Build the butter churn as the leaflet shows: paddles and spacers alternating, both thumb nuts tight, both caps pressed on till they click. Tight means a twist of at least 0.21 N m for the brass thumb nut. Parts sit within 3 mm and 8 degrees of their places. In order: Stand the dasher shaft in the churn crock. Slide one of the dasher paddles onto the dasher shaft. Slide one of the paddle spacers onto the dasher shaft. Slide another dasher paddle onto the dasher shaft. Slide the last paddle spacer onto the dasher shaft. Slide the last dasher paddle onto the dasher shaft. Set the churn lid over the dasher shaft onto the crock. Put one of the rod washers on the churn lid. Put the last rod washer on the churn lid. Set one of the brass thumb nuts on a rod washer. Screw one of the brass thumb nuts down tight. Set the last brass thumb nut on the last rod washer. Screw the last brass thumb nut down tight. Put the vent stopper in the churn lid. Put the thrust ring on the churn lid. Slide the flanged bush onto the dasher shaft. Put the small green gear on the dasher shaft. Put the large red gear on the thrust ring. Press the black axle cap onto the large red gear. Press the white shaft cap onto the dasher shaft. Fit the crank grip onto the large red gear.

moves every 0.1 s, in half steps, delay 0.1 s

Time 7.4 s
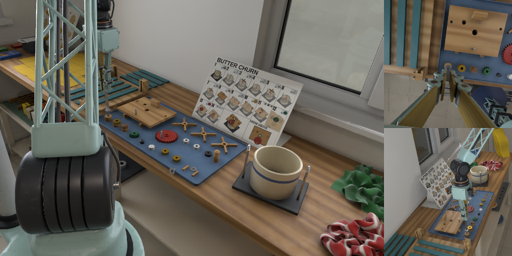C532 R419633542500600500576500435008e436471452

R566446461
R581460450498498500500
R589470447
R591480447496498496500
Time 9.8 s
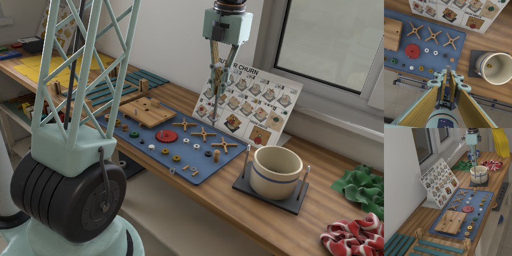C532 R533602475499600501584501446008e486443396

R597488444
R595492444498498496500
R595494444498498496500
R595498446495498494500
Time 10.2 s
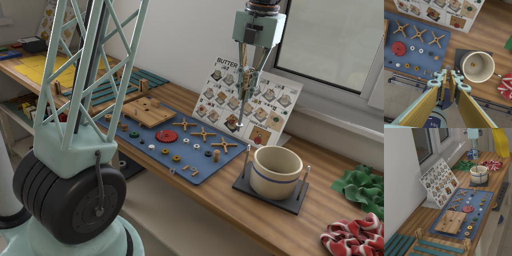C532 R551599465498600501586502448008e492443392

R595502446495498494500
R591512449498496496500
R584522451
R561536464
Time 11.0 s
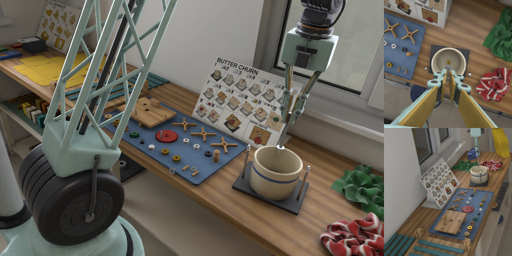C532 R580609448499600500587501450008e510448392

hold
hold
hold
hold
R500520502
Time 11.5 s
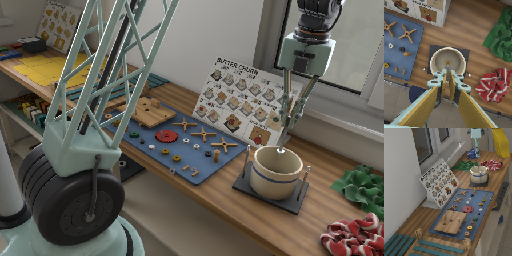C532 R580610448500600500587500450008e510448392

R500542502
R502562504
R500570502
R500564500
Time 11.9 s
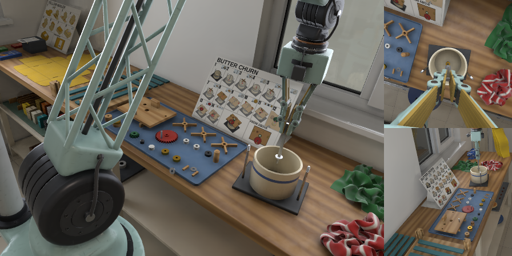C532 R580620448500600499587500450008e516453397

R500552500
R500534498
R500526500
R500516500
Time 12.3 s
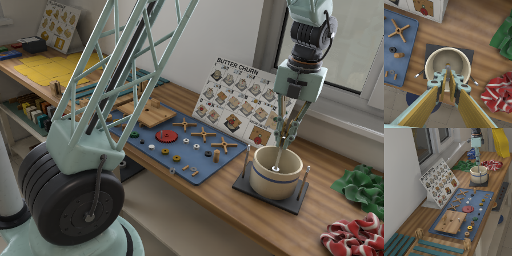C532 R580631448500600500587500450008e521456401

R500514500
hold
hold
hold
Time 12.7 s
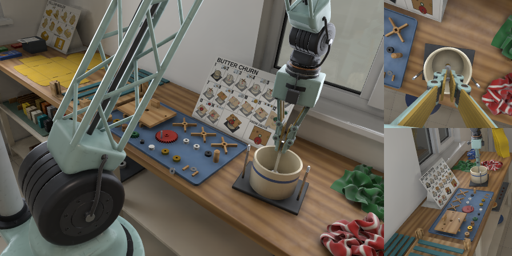C532 R580633448500600500587500450008e522457402

hold
R500512500
R500524500
R500524500
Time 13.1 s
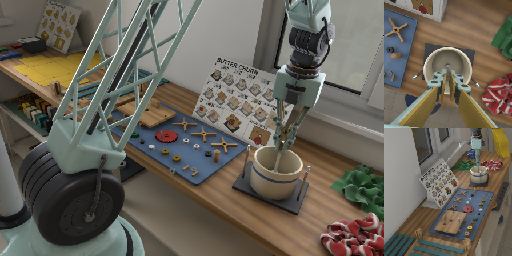C532 R580634448500600500587500450008e522457402

R500512500
R500504500
hold
hold
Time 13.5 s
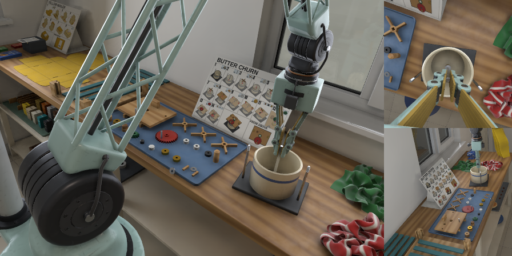C532 R580638448500600500587500450008e524459404

hold
R498500500500500500517
hold
R500500500
hold
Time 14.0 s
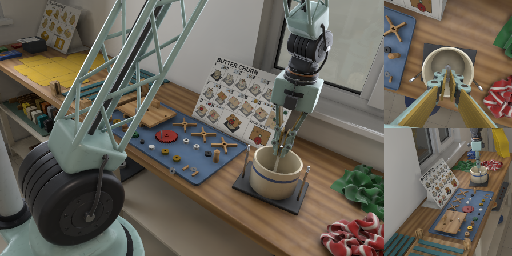C532 R580638448500600500587500450012e524459404

hold
hold
hold
hold
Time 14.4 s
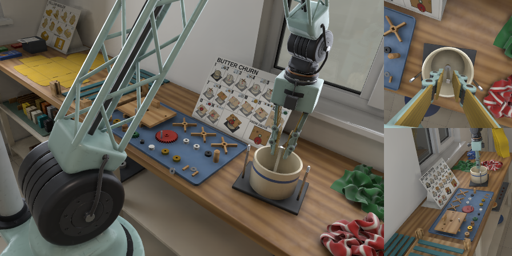C532 R580638448500600500587500450025e524459404

hold
hold
R500478500
R498454502
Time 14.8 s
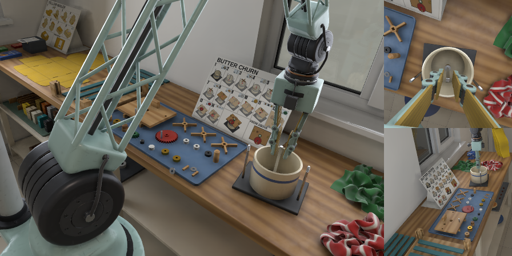C532 R580637448500600500587500450025e524458403

R489430513
R481428530500502500530
R466450558498504500500
R450482579498506502500
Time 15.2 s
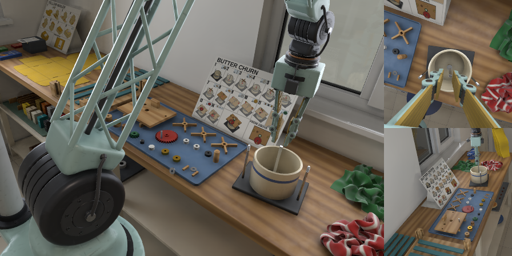C532 R577623453501600500586499449025e514453401

R443510592500508502500
R443522590500508502500
R444536586502508502500
R448548584502508502500
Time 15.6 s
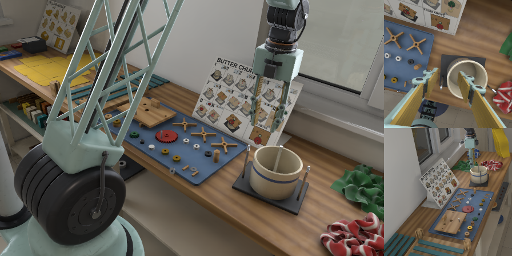C532 R565625471501600499583499445055e510456413

R450556577504508502500
R452564577504508502500
R453570573504510502500
R455570571504508500500
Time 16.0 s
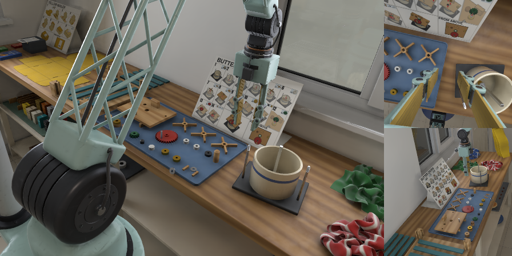C532 R555636486500600498580499440055e510462424

R458570565504506500500
R464572558504506502500
R472570541504506502500
R483562528
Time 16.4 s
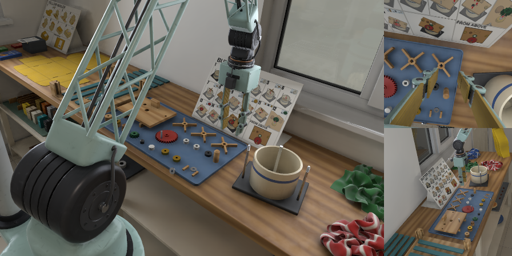C532 R546653501500600498576498435055e510475443

R491544515
R497530506
R498514500
R500506500
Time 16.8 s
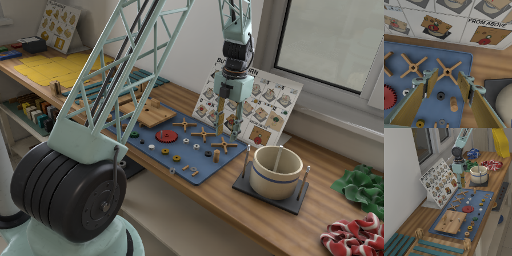C532 R544661504500600499576499435055e511479447

hold
hold
R498514500
R498528500
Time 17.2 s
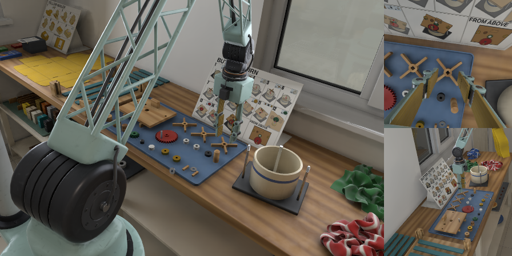C532 R544662504500600500576500435055e511479447

R500534500
R500526500
R500518500
R500516500
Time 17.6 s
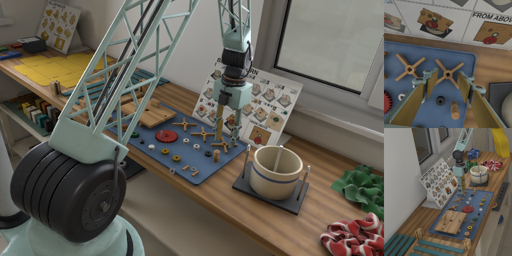C532 R544668504500600500576500435055e513483451

R500514500
R500512500
hold
hold
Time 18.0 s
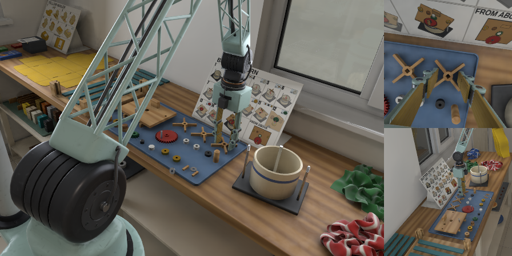C532 R544671504500600500576500435055e514485452

R500500500500500500460
R500500500500500500460
R500500500500500500460
R500500500500500500460
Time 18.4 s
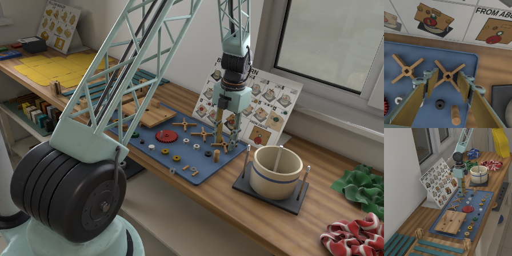C532 R544671504500600500576500435043e514485452

R500500500500500500490
R500500500500500500490
R500500500500500500490
hold
hold
